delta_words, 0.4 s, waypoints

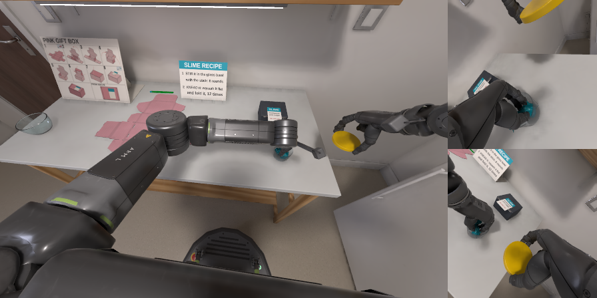R 389 370 298, 0 100 0, -14 0 99, 73, tips 16 6 124, 24 93 125, 6 93 125, -10 43 56, -22 42 51. L 234 501 346, 0 100 1, -60 1 -80, 3, tips 15 -35 124, 24 -54 126, 6 -52 124, -10 -40 65, -22 -39 58. Base. Head 7 50. Camera 1332, -1 81 59, 100 1 0

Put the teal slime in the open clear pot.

R down 1 away 1 tipaway 0 close 14t502538493i498477500m500482498r500500500l501500500 L left 2 down 6 tipaway 0 close 1t501499500i500501499m501497501r500500499l500500501 B500499500 E501500
